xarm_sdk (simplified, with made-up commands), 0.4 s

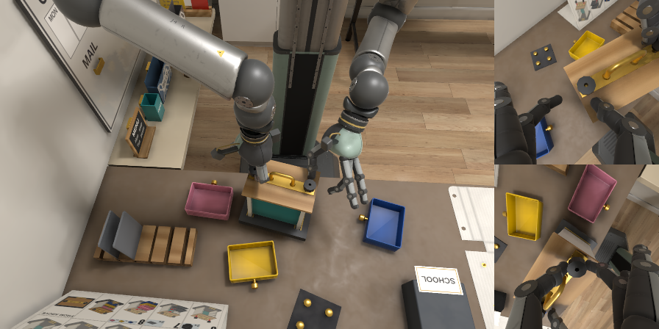R 440 -149 986, 0 -1 -100, -89 -45 1, 22, tips 0 -20 144, 23 89 140, 0 19 146, -23 78 145. L 458 17 979, 51 -30 -81, -69 -70 -18, 43, tips 0 31 145, 23 -102 130, 0 -30 147, -23 -102 129. Base. Camera 821 -118 1661, -50 -7 -86, -7 100 -3
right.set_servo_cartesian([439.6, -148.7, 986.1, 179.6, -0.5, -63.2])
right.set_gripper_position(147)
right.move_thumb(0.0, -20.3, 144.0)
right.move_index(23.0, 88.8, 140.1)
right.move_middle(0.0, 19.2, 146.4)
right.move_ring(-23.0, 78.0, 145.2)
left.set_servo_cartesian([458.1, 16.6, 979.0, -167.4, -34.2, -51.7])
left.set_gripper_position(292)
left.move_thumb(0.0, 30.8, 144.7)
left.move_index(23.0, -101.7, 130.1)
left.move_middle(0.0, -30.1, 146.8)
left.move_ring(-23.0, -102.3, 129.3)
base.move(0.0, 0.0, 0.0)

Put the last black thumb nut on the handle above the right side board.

right.set_servo_cartesian([440.3, -148.7, 983.3, 179.5, -0.4, -63.1])
right.set_gripper_position(49)
right.move_thumb(0.0, 2.1, 134.4)
right.move_index(23.0, 89.1, 140.3)
right.move_middle(0.0, -16.8, 127.3)
right.move_ring(-23.0, 78.6, 144.5)
left.set_servo_cartesian([457.5, 17.7, 967.3, -166.6, -33.1, -52.3])
left.set_gripper_position(344)
left.move_thumb(0.0, 39.1, 146.7)
left.move_index(23.0, -103.5, 128.3)
left.move_middle(0.0, -30.4, 147.0)
left.move_ring(-23.0, -102.8, 128.7)
